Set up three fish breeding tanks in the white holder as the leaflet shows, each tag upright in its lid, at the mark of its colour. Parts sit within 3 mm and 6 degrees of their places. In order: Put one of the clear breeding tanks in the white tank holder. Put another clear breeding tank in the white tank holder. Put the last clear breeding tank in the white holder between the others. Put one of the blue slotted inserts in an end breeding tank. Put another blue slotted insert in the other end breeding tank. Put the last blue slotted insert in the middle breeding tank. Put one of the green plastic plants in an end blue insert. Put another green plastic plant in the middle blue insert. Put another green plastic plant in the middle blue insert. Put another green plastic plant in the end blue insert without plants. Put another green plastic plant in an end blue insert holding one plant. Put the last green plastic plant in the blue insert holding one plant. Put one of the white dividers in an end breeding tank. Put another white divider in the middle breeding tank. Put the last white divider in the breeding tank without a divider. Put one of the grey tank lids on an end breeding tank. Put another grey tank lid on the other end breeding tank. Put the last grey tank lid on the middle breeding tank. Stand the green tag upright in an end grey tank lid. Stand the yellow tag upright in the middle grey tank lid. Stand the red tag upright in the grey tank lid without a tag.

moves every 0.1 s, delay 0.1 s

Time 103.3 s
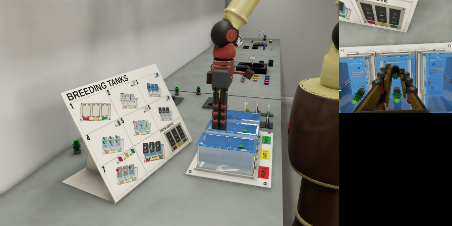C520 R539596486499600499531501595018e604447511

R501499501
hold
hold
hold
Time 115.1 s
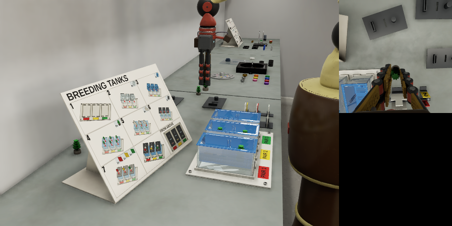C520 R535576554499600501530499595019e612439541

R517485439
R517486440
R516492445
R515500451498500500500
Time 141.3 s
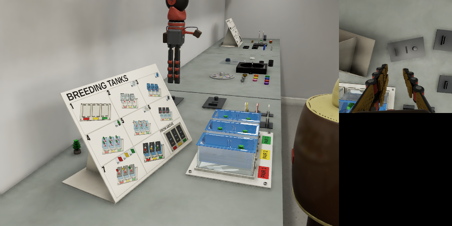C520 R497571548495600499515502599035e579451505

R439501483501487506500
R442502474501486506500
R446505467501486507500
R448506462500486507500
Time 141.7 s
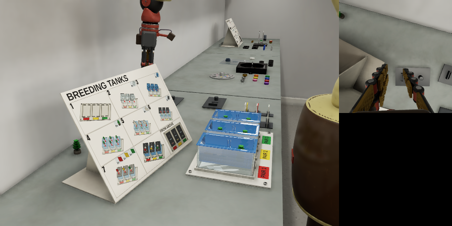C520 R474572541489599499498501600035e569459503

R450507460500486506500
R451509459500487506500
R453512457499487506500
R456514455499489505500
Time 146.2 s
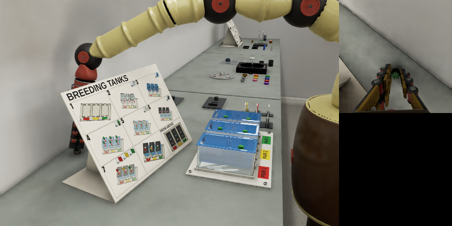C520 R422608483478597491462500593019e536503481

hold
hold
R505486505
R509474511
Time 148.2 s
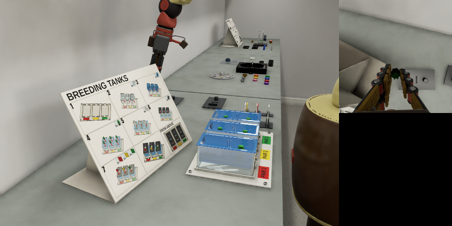C520 R488573539474597501508501600019e585447499

R553493470500513498500
R546493460500513499500
R538493450500511499500
R531493445499509499500
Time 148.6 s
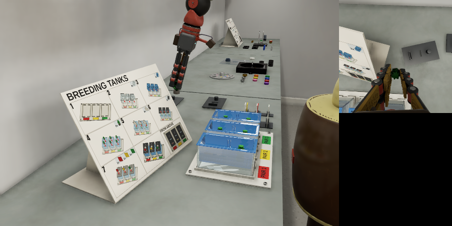C520 R509571524475597506526501597019e601437488

R524493442499506499500
R520493440
R519493439
R519494439
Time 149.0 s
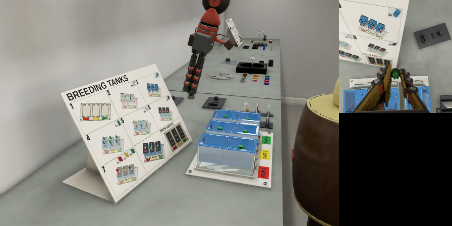C520 R518568502475597508532500595019e610433480

R518497440
R518502441
R517512444
R516523448
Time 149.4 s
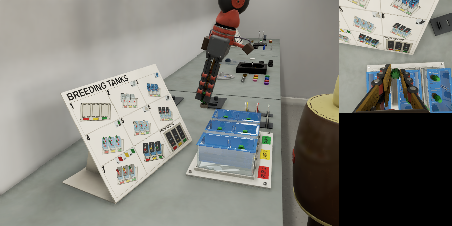C520 R527570473475597508532500595019e619431471

R512533460
R509540472
R506539484
R504535492499500500500
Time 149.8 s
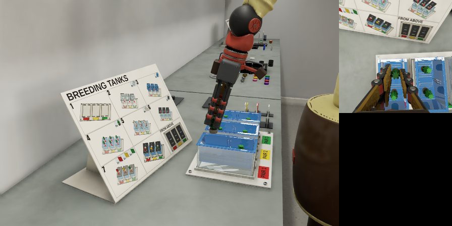C520 R531586461476597507531501595019e611436466

R503526497
R502518499
R502509500
hold
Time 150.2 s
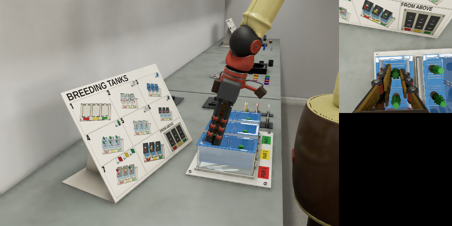C520 R531595460476597507532501595019e605441465

hold
hold
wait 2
R500499500
hold
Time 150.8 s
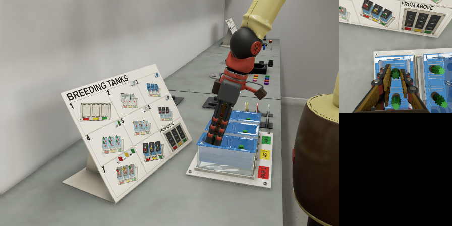C520 R531595460476597506531501595019e604441465

R500499501
hold
hold
hold
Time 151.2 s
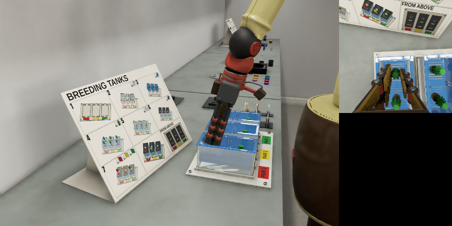C520 R531595460476597506531501595019e604441465

R502498500
R502499499
R501500499
R501502500
R502503500
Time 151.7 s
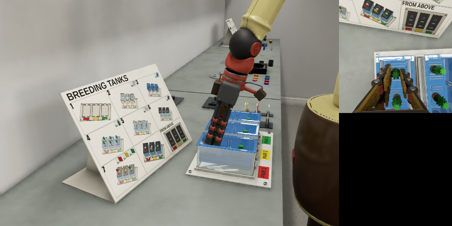C520 R531596459476597507531501595019e604442465

R502504501
R501503501
R501503501
R501503500
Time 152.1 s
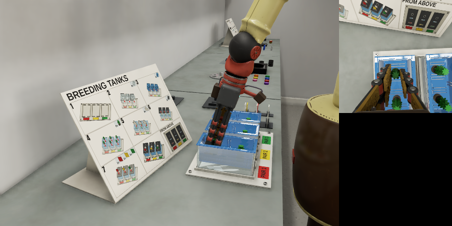C520 R531598459476597506531501595019e602443464

R502503501
R502502501
hold
hold
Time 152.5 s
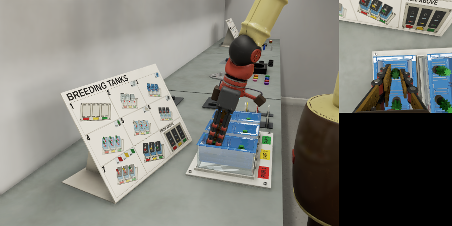C520 R531600459476597506531501595019e602444464

hold
R501498500500500500510
R501498500500500500508
hold
R501499501
hold
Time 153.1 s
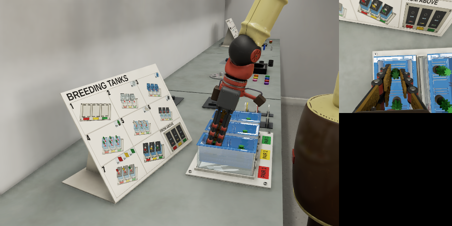C520 R531600459476597507531501595021e602444464

hold
hold
hold
R502484501500501500500
R502469502500503500500
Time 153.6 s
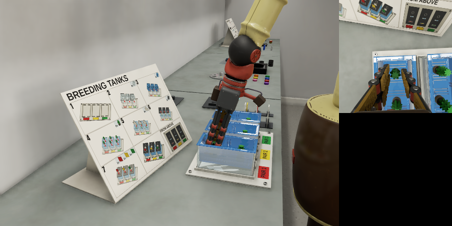C520 R531600459477597507532501595027e603443465

R506457506500507499500
R512453513499511498500
R519456523499516498500
R526464532499519497500
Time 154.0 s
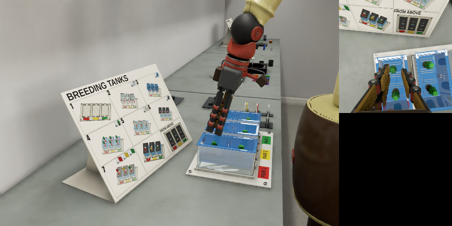C520 R534581463478597508543502590027e618433468

R533476540498522496500
R537485545498524496500
R540493547498526496500
R540498547498527496500
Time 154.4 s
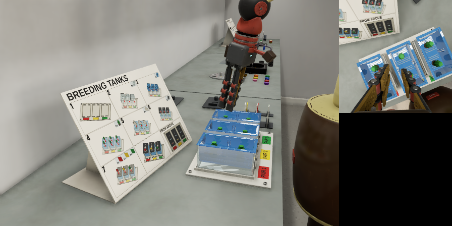C520 R547573481486598511570502571027e631430472

R540502547498528496500
R540503547498528497500
R541503547497528497500
R541503547497528497500
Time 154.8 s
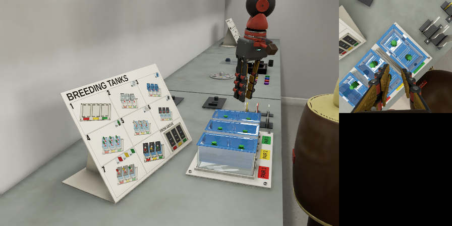C520 R561574499493599509591502542027e635429473

R541504547498527498500
R541505547498526498500
R540507547498524498500
R539511546498522499500
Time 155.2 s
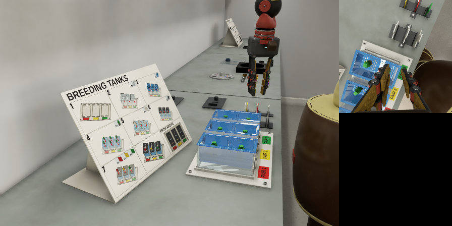C520 R580576522499600504600501500027e635430477

R535516540499519499500
R530520534499515499500
R520522522500511499500
R512521512501507499500
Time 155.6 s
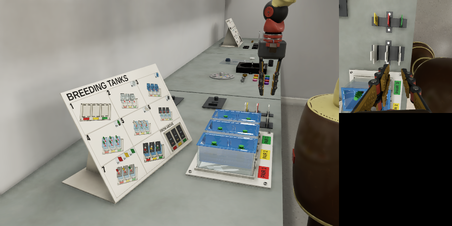C520 R592584538499600499597501474027e630433488

R506512504
R503503500501501499500
hold
hold
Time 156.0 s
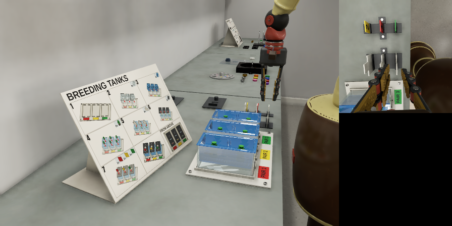C520 R594588540500600500595500470027e628434491

hold
hold
hold
R500499499
hold
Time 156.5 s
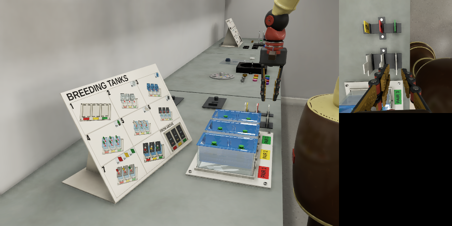C520 R594588540500600500595500470027e628434491

R501499499
hold
hold
R503504501500500501490
R504510502
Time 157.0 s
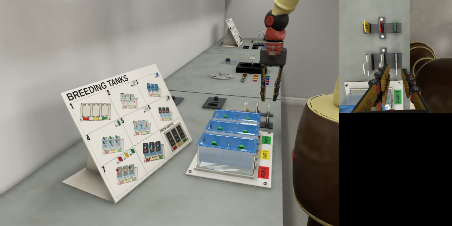C520 R594589541500600500595500470027e628434492

R504517501500500501500
R502519501500500501500
R502518500
R501513499
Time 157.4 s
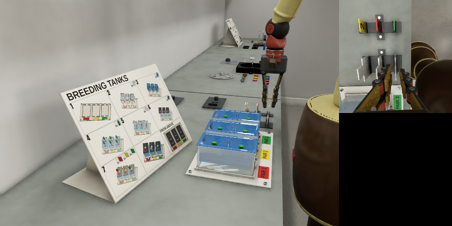C520 R595597541499600500595501470017e624438498

R501507498
hold
hold
hold
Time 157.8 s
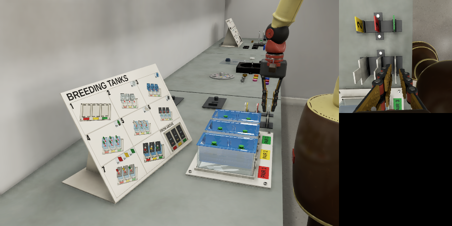C520 R595600541499600500595501470017e624439500

hold
R500499500500500500482
hold
R501498499
hold
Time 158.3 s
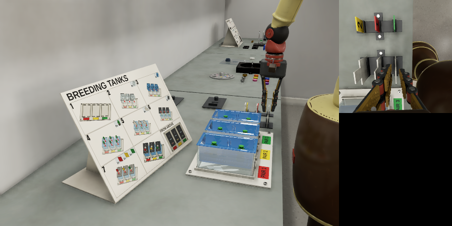C520 R595600541499600500595501470017e623439500

hold
hold
hold
hold
